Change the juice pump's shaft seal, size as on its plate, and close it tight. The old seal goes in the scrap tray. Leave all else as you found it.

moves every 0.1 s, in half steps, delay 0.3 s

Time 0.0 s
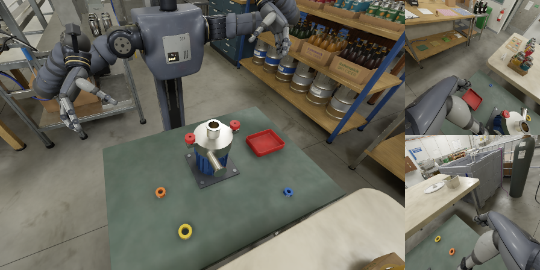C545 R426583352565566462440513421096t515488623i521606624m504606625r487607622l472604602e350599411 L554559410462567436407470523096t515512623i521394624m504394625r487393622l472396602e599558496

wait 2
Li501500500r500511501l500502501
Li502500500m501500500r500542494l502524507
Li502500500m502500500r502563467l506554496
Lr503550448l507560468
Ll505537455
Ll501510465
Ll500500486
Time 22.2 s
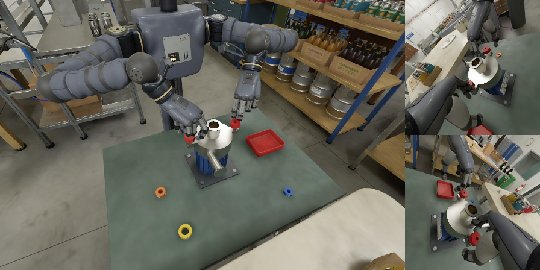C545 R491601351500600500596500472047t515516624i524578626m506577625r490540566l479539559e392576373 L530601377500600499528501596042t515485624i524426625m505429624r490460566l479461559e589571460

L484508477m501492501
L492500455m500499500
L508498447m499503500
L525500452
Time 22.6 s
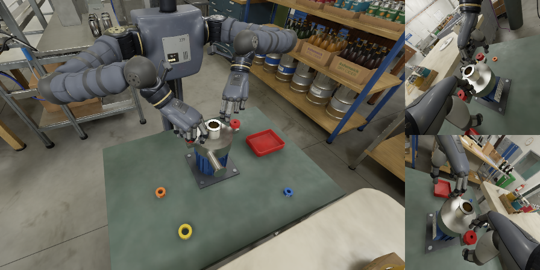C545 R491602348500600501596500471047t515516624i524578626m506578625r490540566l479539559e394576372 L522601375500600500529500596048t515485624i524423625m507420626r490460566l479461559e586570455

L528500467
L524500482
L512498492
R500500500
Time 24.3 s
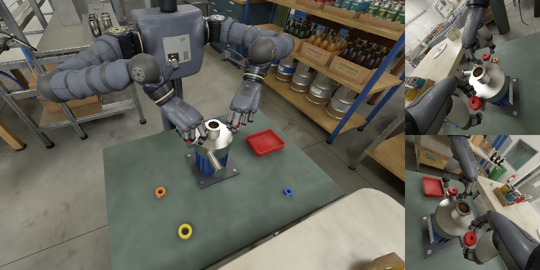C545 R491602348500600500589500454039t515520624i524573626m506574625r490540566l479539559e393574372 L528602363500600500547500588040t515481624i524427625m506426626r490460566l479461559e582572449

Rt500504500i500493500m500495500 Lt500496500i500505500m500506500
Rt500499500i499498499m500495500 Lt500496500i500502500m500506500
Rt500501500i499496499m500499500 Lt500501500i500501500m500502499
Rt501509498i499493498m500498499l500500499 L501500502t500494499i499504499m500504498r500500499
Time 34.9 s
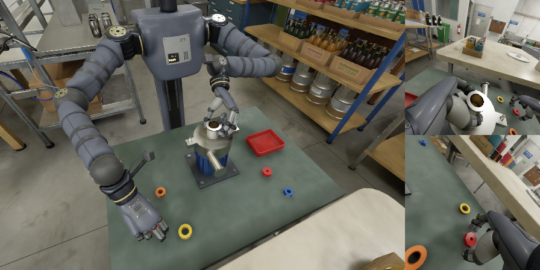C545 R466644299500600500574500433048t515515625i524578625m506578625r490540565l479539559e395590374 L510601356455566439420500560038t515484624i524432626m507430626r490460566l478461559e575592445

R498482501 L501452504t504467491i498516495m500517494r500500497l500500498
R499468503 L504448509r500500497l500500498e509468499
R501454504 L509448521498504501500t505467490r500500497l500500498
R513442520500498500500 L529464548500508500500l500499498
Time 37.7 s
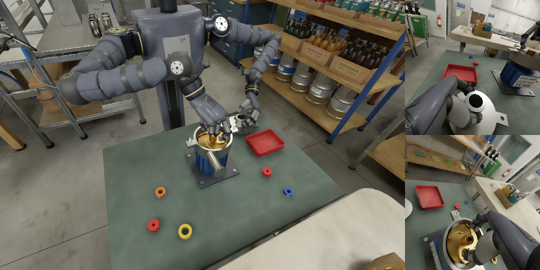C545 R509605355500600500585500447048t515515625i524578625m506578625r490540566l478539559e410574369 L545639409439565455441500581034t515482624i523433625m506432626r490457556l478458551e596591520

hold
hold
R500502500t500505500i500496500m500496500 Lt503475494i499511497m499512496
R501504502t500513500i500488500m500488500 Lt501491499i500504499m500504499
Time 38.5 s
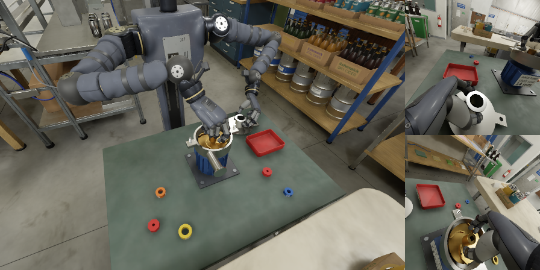C545 R510607356500600500585500448032t515523625i524571625m506570625r490540566l478539559e410575369 L545640409440566455441501580036t515483625i524433626m506432625r490457556l478458551e596591520

Rt503529488i498489495m499490494r500500497l501500497 Lt500508500i500487500m500487500r500502504l501502502
Rt504536483i498484494m499485492r500500497l501501497 Lt500506500i501487500m500488500r500501503l500501503
R502492499r500500497l501501497 Lt500503500r500502507l500502506
R502484499t504536483i498483494m499483493r500500497 Lr500500504
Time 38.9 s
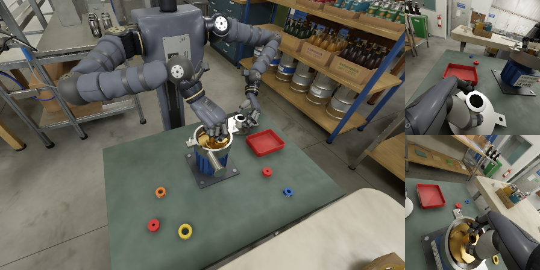C545 R509607356500600500585500448019t515529624i523563625m506564624r490540565l478539558e409575369 L545639409439566455441500580044t515487625i523429626m506427625r490457556l478458551e596591520

R503478498r500500497l500500498 Lt500499500r500500504l500500503
R502472499r500500497l500500498 L501498502i500499500r500500502l501500502
R501468497l500500498 L505496504r500500502
R501464497t504534484i497485494r500501497l500501498 L511494509
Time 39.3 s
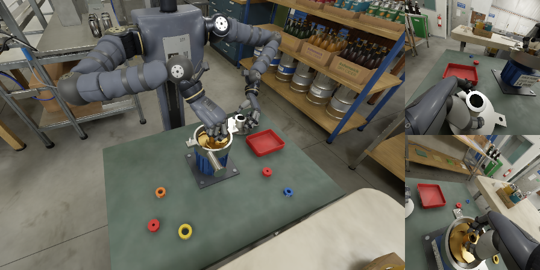C545 R509607356499600501585501448016t515531624i524562624m505563624r490540561l479540555e409575369 L545640409439565455441500580060t515491625i524417626m506417626r490459563l478461557e596591520

R502454499t504533485m501484492l500501498 L521490517r500501501l500500501
R500446500t503532486i497486495 L526484521r500501501
R488442501t503531486r499501499l500501499 L522468519501504497500
R471452500500502500500t503530487m499485493 L515452512502510492500r500500501
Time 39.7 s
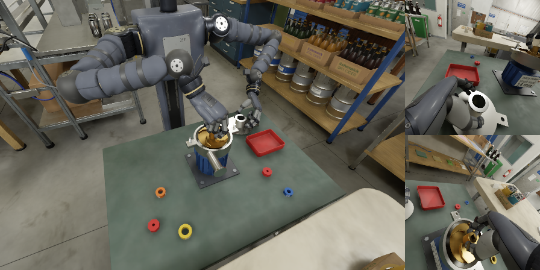C545 R509602356499600501585501448016t516531623i525562624m505563625r490541558l479541552e410573369 L547639410439566455441500580059t515490625i524416626m506416626r490459565l479461559e596590521

R438470498i497487495r500502499 L503430498503516483500
R408488499500504500500 L493414486503520476500
R392496500 L478412474505524475500
R390500501500502500500 L470422462505526475500
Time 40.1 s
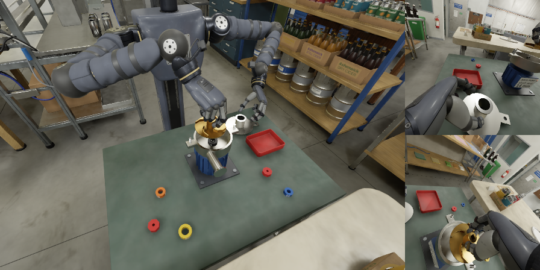C545 R505591356500600500585500447016t516531624i525562624m505563625r490542556l478542551e409568369 L551631413440569459444502583059t515490625i524416626m506416626r490460566l478461559e596581526

R393508499500502500500 L462434451505526475500
R398520499501504502500e399504546 L456442441505526475500e515512389
R403536500 L450450432505526475500e506504373
R413554500500504500500i497486495m501484492 L446458426502526474500e495496366
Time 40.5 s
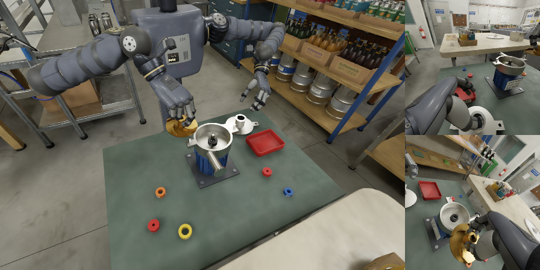C545 R482591355500600499584499445016t516531623i524562624m505563625r490543556l478542551e389570374 L547613407448580471461508592059t515490625i524416626m506416626r490460566l478461559e598580519

R432576500500504500500 L441466419502524474500e481492361
R456592498501504502500 L439472416503524476500e470484361
R478600500 L439474416503524476500e461476370
R493604500500502500500e484528516 L439474416503524476500e450468379
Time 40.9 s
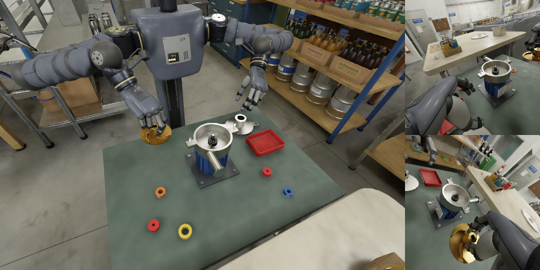C545 R462601355500600499582499442016t516531624i524562624m506563625r490543556l478542551e368572385 L536603392460590483482510598059t515490625i524416626m506416626r490460566l478461559e599581492

R498600501500502500500e496522508 L437474417503522476500
R499592503500502500500e496518505 L436478418502524474500
R501574502 L439486423502524474500
R502550499500502500500 L445492429503524476500
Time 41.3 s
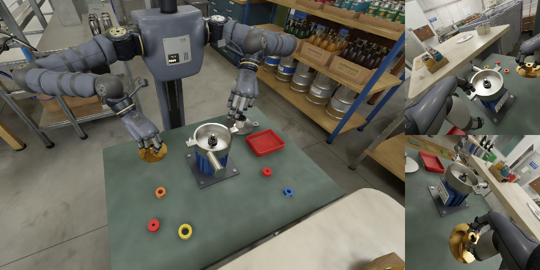C545 R458623355500600500581500441017t516531624i524562625m507564625r490543556l478542551e361578391 L523598374475596493502508600059t515490625i524416626m506416626r490460566l478461559e591576463

R500534500 L461514449503520479500
R499524503 L477532470501518483500
R501514502 L492530488499512488500
R501510502 L499520498
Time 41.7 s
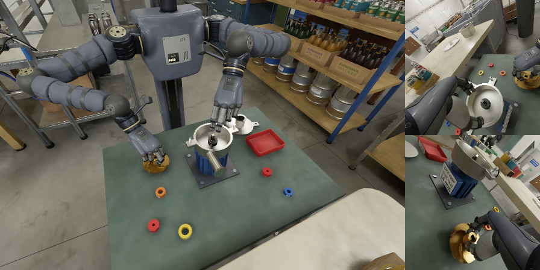C545 R458638355500600501580501440017t516531624i524562625m507564625r490543556l478542551e361582391 L511596358492600499522502598059t515490625i524416626m506416626r490460566l478461559e575569441

R501506502 L499510503499502498500
hold
R500500500500500500500 L500500500
hold
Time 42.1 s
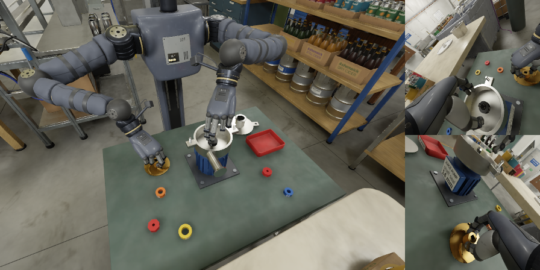C545 R458642355500600500580500440017t516531624i524562624m507563625r490543556l478542551e361583391 L509601355500600500529500596059t515490625i524416626m506416626r490460566l478461559e570570437

R500502500t502524491i498490496m499489495 L500502500t500497500i500504500m500504500
R500500500t500508498i499496499m500496499 L500510500t500496500i500505500m500505500
R500498500t500499500i500501500m500501500 L500522500i500505500m500505500
Rt500498500i500502500m500502500 L500536500t500496500i500505500m500505500
R500496500t500498500i500504500m500503500 L500544500t500496500i500505500m500505500
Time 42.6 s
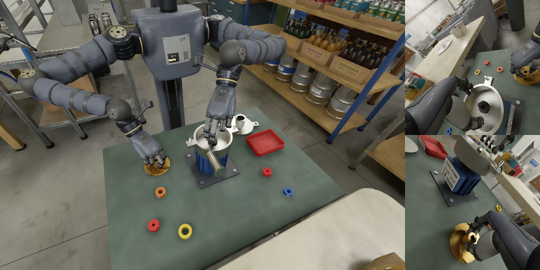C545 R458642355500600500580500440017t516530624i524562624m507563624r490543556l478542551e361583392 L509602355500600500529500596058t515490625i524417626m506417626r490460566l478461559e570570437

R500490500t500497500i500504500m500504500 L500540500t500496500i500506500m500505500
R500482500t500488500i500513501m500512500r500498504l501498502 L501530502t500496500i500506500m500505500
R502468499t500484500i500516501m500515500r500499504l500499503 L501520502t500495500i500506500m500506500
R503460491r500498507l500498506 L500512500t500495500i500506500m500506500
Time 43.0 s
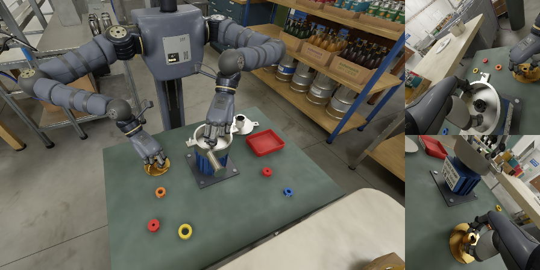C545 R458641355500600500580500440023t516527624i524564624m506566625r490543556l478542551e361583392 L509609355500600500529500596046t515485625i524424626m506424626r490460566l478461559e570574437

R512468461500502500500 Lt500495500i500506500m500506500
R522482425r499500503l500500502 Lt500494500i500506500m500506500
R529500406500502500500r500500502l500500502 Lt500494500i500501500m500501500
R528508405500502500500r500500502 Lt500493499
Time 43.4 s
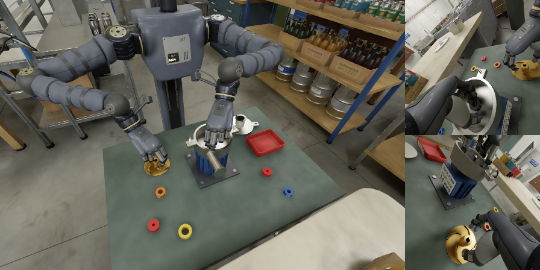C545 R458635354500600500580500440052t515513624i524580625m507580625r490541561l478540554e361582391 L509613355500600500529500596034t515480625i524432626m506431626r490460566l478461559e571577438

R524510417500502500500l501499502e548506468 Li499505499m500504499
R519508435t500501500r500500501l501500501 Lt501485496i499510497m500509497r500500497l501500498
R512504456l501500501 Lt502478493i498514496m499513495
R506502477 Lt502476493i498513496r500500497l501500497
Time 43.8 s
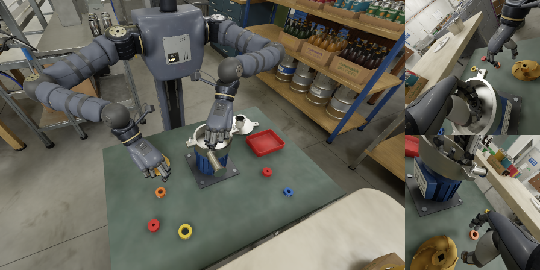C545 R463634336500600500579500439056t515511624i524582625m507582625r490541565l478539558e371584384 L509613355500600500529500596028t515477625i524434626m506434626r490460566l478461559e571577438

R503500491 L501492502i498513496m499512495r500500497e499490498
L501478502r500500497l500500498e502480499
Re498504501 L500464500r500500497l500500498
R498500501 L500456500
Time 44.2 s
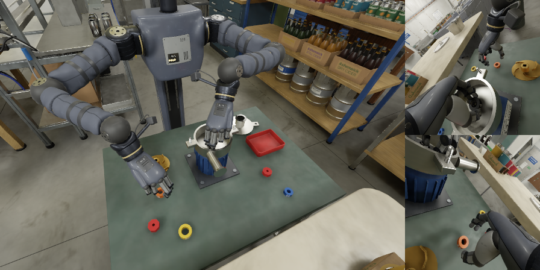C545 R466635326500600501579501438055t515511624i524582625m507582625r490541566l479539559e378585380 L509614355500600500529500596024t515475624i524436625m506436625r490460563l479461557e571577438

L500444500r500500497l500499498
L505444504
L531452513500502500500r500499498l500499498
L561468527500506500500
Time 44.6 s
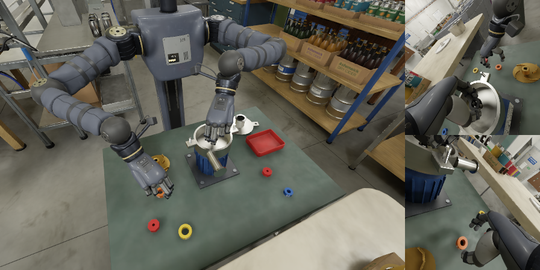C545 R466635325500600500579500438055t515511624i524582625m507582625r490541566l479539559e378585380 L509607355500600500529500596024t515475625i525436625m506436625r490460560l479460555e571571437

L586484539500508500500
L597494544500506500500r499499499l500499499
L598502543502506499500
L595506542502506499500
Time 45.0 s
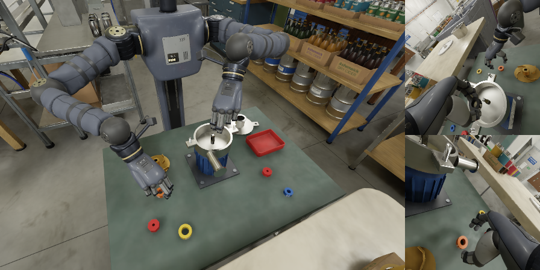C545 R466635325500600500579500438055t515511624i524582625m507582625r490541566l479539559e378585380 L516597358500600500531500595024t515475625i525436625m506436625r490459558l478459552e575568441

L595512542501506502500t501476493i497513496r500499499l500500499
L598516543501508502500e541512569
L595524542500508500500
L589534539500508500500
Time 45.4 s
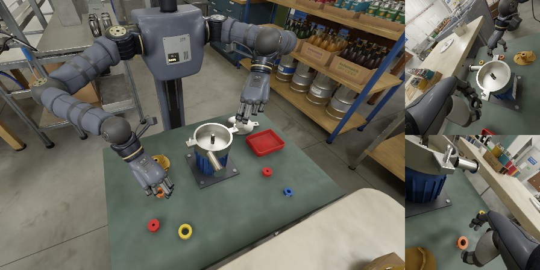C545 R466635325500600500579500438055t516511624i524582625m507582625r490541566l479539559e378585380 L537597367501600500535500593024t515475625i525436625m506436625r490458557l478458552e587571455

L576556534502508499500
L561574527502508499500
L537592516500506500500
L516600506500506500500
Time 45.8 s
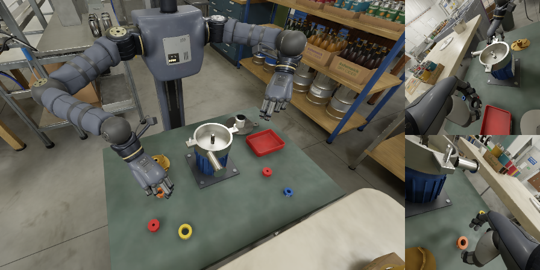C545 R466635325500600500579500438055t516511624i524582625m507582625r490541566l479539559e378585380 L557602377500600500541501591024t515475625i524436626m506436625r490458556l478458551e594575470

L503590501e497530507
L500572500500504500500e497520502
L498546501
L498526501
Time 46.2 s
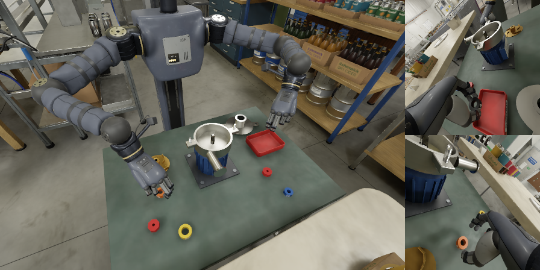C545 R466635325500600500579500438055t516511624i524582625m507582625r490541566l479539559e378585380 L566621381500600500546500589024t515475625i524436626m506436625r490458556l478458551e596584477

L500508500
L500502500
hold
hold
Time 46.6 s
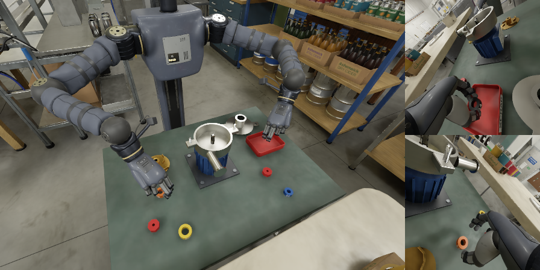C545 R466635325500600500579500438055t516511624i524582625m507582625r490541566l479539559e378585380 L566633381500600500547500588024t515475625i524436626m506436625r490458556l478458551e596588478

R499514503t499505500i499495500m500496500 L499516503
R498530504 L499534503
R497540502t500505500i500495500m500496500 L499544503
R498538501t500504500i500495500m500496500 L499542503
R499528503t500504500i500495500m500496500 L498532501
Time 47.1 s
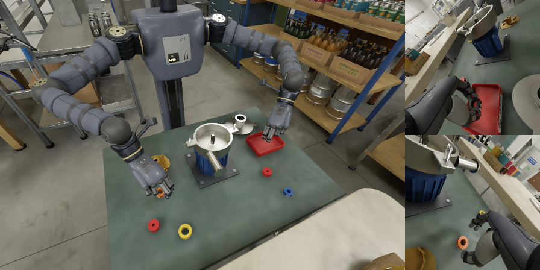C545 R466636326500600500578500438053t515512624i524581625m507581625r490541566l479539559e378585380 L566634381500600500547500588024t515475625i524436626m506436625r490458556l478458551e596588478

R500516500t500504500i500495500m500496500 L498520501
R500508500t500504500i500495500m500496500 L498508501
Rt500504500i500495500m500496500
Rt500504500i500495500m500496500
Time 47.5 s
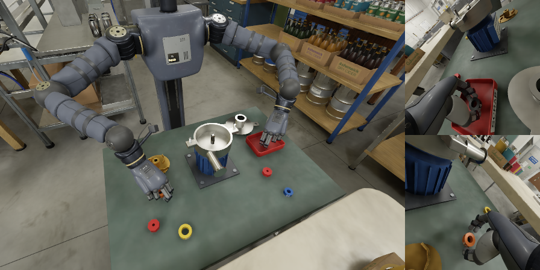C545 R466644326500600500579500438041t515518624i524573625m507575625r490541566l479539559e378588381 L566643381500600500547500588024t515475625i524436626m506436625r490458556l478458551e595592479

Rt500504500i500495500m500496500
Rt500504500i500495500m500496500
Rt500504500i500494500m500496500
Rt500499500i500499500m500496501
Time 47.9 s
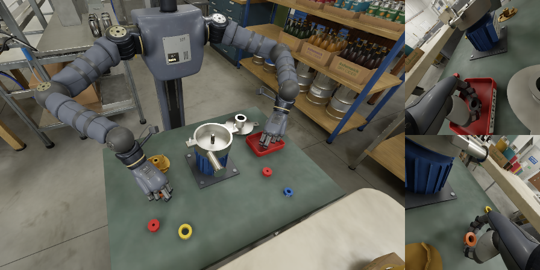C545 R466645326500600500579500438031t515522624i524567625m506570625r490541566l479539559e378589381 L566644381500600500547500588024t514475625i524436626m506436625r490458556l478458551e595592479

R499500498t500506499i499497499m500499500
R499488498t501515497i499493498m500496498r500500498l500500498
R500470500t502524493i499489496m499493496r500500497
R501446502t503524493i498488496m499490496l501500497
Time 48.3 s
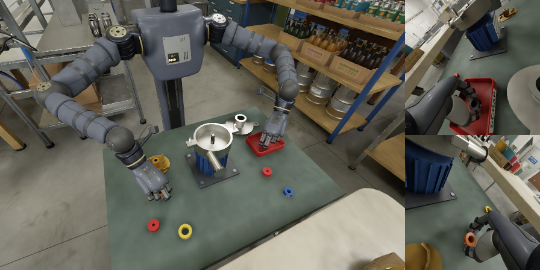C545 R466645326500600500579500438027t515523625i524564626m507566626r490541566l479539559e378589381 L566644381500600500547500588024t514475625i524436626m506436625r490458556l478458551e595592479

R500428500t503524493i498487496m499489496r500500497
R503408501500498500500t503523493r500500497l501501498e497462495
R505396504500496500500m500489496r500500497l500500498
R514392510500494500500r500500497l500500498
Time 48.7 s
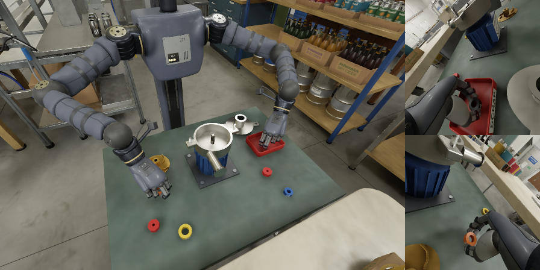C545 R466639326500600500578500438024t515526624i524564626m506567625r490540563l479539557e377587380 L566644381500600500547500588024t514475625i524436626m506436625r490458556l478458551e595592479

R527396518
R543406529500496500500r500501497l500501498
R557418539500494500500
R572436546e549470477
